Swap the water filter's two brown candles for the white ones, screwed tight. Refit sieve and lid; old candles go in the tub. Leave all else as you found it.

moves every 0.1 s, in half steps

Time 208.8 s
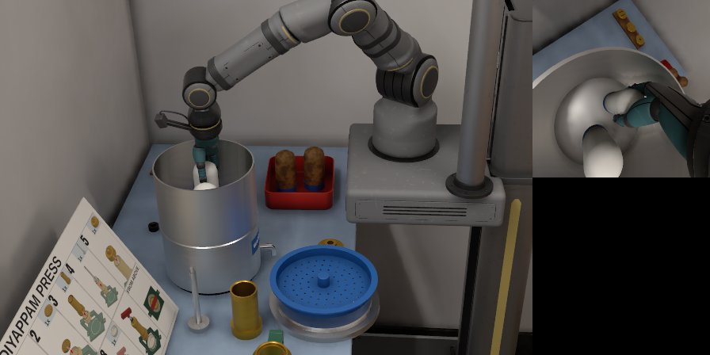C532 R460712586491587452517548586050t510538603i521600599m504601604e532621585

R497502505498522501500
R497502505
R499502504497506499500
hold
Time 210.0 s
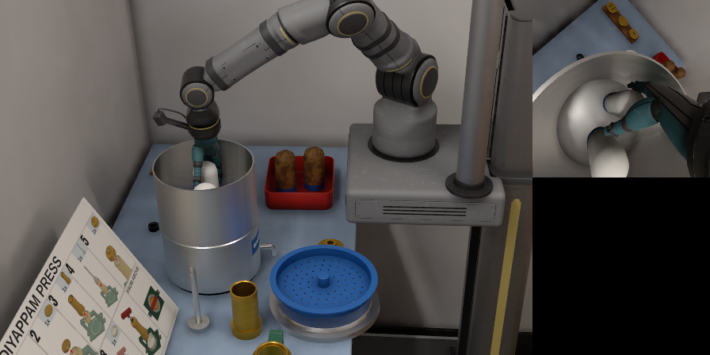C532 R460712586486587453525549583080t512516607i522612591m504617596e531621584

Rt498508499
Rt499503500
Rt500499500
Rt500497500
Rt500496500
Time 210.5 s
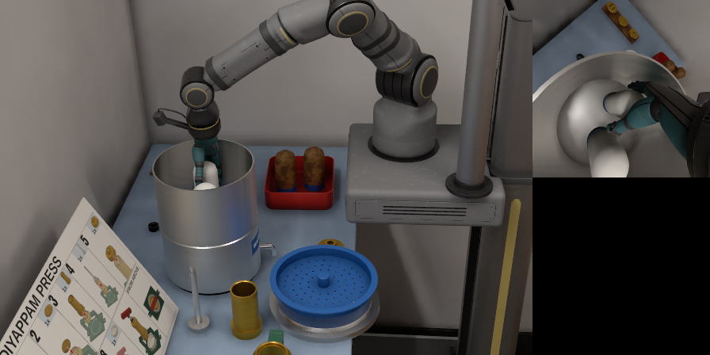C532 R460712586486587453525549583080t511519607i521612591m504615597e531621584

hold
R501496502
R501478502
R501454502
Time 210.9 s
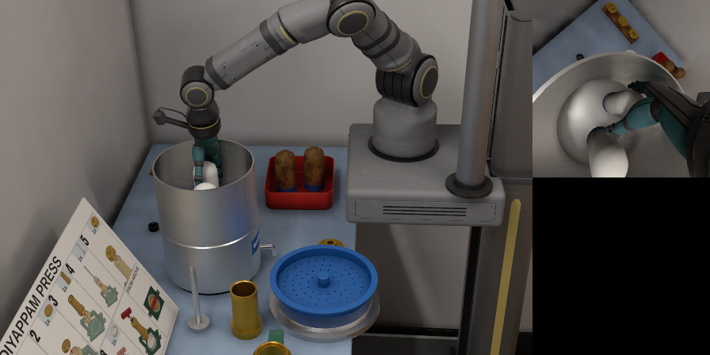C532 R460711586486587453525549583080t511516607i521612591m504615597e532621585

R501426502
R499406503
R501396502
R501398502
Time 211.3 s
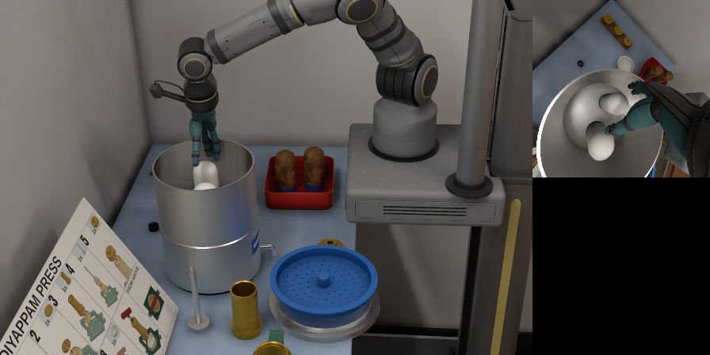C532 R460695586486587453525549583080t511516607i521612591m504615597e537616588

R501416502
R499438503
R498466501
R498486501
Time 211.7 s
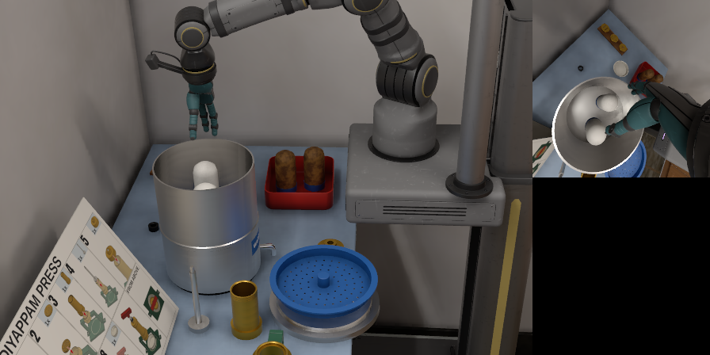C532 R460682586486587453525549583080t511516607i521612591m504615597e539614591

hold
hold
hold
hold
B497500500
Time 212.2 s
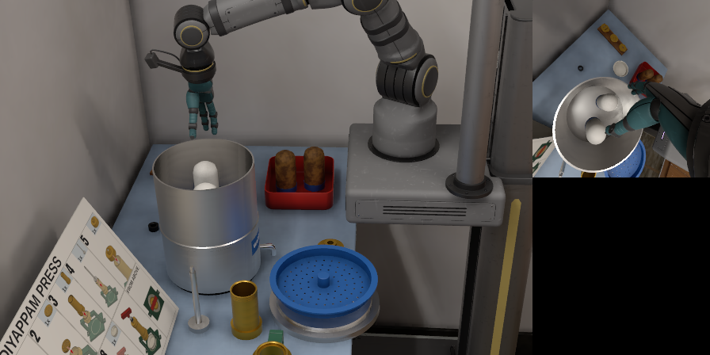C532 R460682586486587453525549583080t511516607i521612591m504615597e539614591

B487500500
R503498501 B473500500
B459500500
B449500499
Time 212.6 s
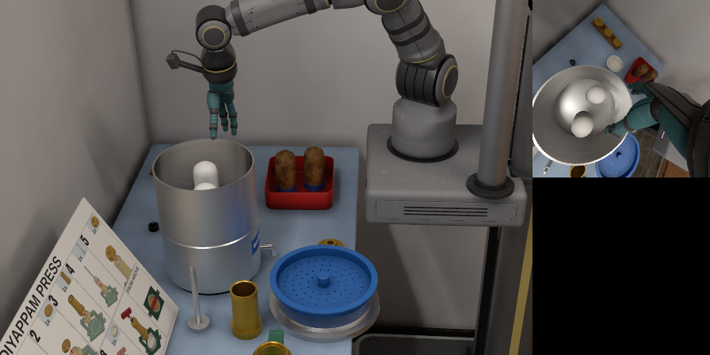C532 R473682585486587453525549583080t511516607i521612591m504615597e550614590

B443500499
B440500500
B441500500
B445500499
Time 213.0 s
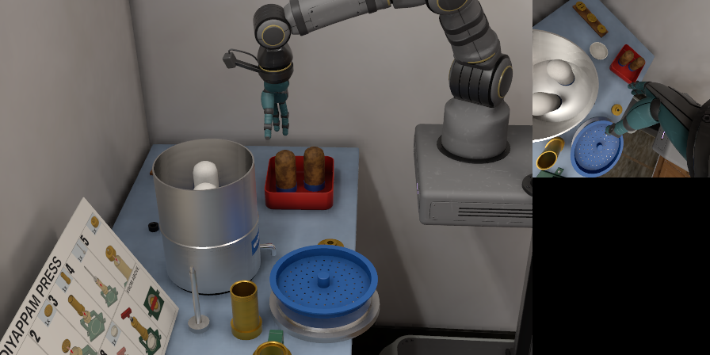C532 R499682582486587453525549583080t511516607i521612591m504615597e575614587

B452500499
B463500500
B477501500
B491501500
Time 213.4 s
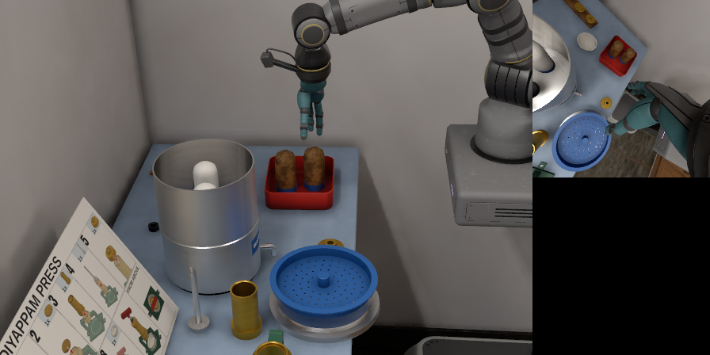C532 R513682581486587453525549583080t511516607i521612591m504615597e591614585

hold
hold
hold
hold
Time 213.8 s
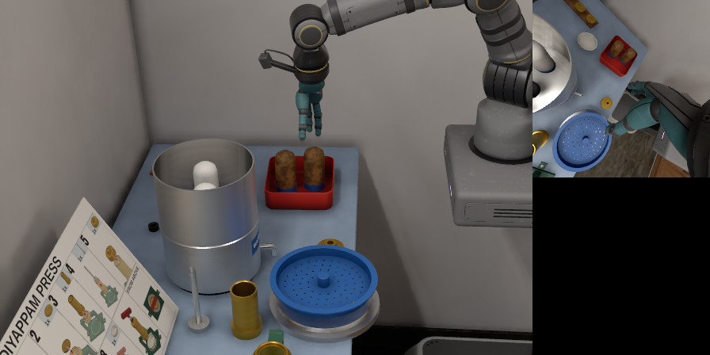C532 R512682581486587453525549583080t511516607i521612591m504615597e591614585

hold
hold
R501512496496488499500t501486499i498484510m500479508
R500526487489472499500t502487497i497464514m500467508
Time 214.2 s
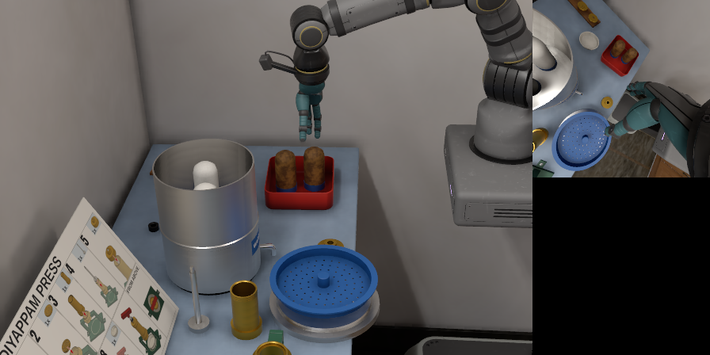C532 R512683580488586451522550584080t511511607i520604596m504605602e591614585

R499544477481448500500t502492497i497463512m500466506
R497556472473428500500t501499498i498473505
R498562467470414503500t500504499i499490501m500489500
R498562467467408509500t500504500i500493501m500489500
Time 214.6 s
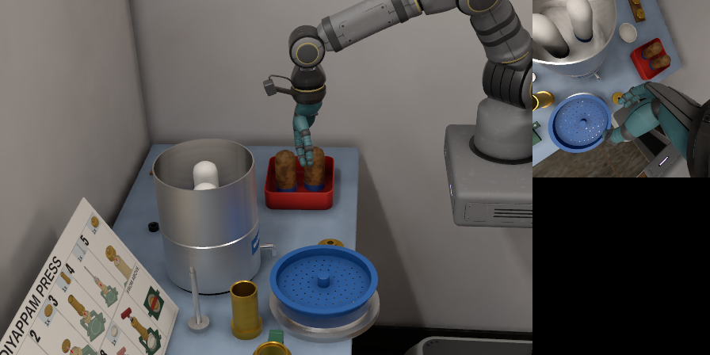C532 R513694573514577438483564575053t513508604i518572605m504576605e588615587

R498558467468406517500t500501500m500495500
R498556467467404521500t500501500m500495500
R500554466468404525500t500502500m500499500
R500552466469406529500t501510499i500494499m500497500
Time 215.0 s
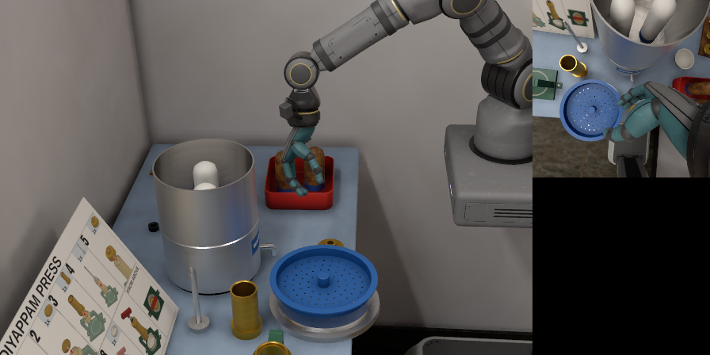C532 R513704567544568441439570536046t513510604i518568606m504571605e581617591

R502550466469408535500t500501500i500499500m500499500
R502550466469410541500i500501500m500498500
R504550465470412545500e465524522
R504552465472414551500
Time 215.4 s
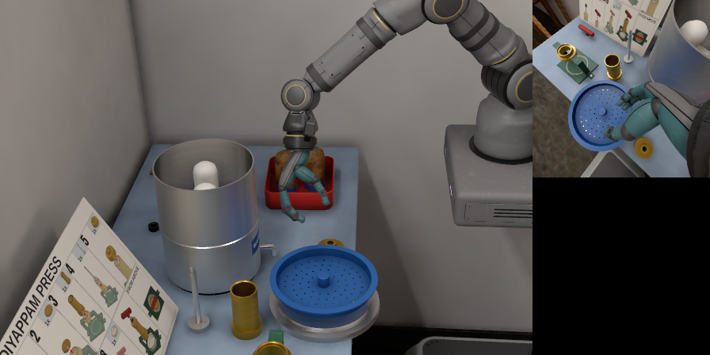C532 R514714560555572457417552480044t513512604i518567606m504569605e574621595

R505554463473416555500
R507554462475420559500t500499500
R509556462477428558500
R507554464480438555500
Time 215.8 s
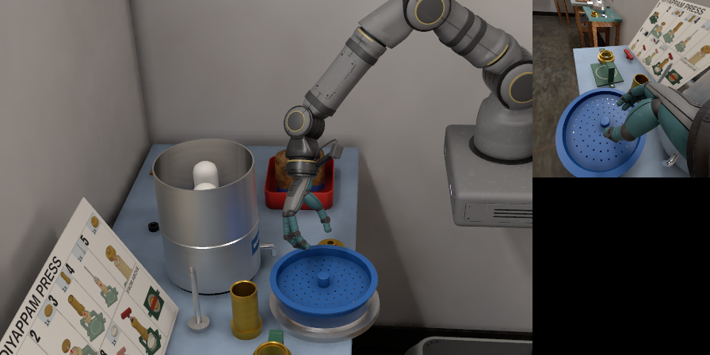C532 R515725553545585471426516434045t513511604i518568605m504569605e567627601

R506544473484456543500
R505530482490472528500
R503516491494486514500
hold
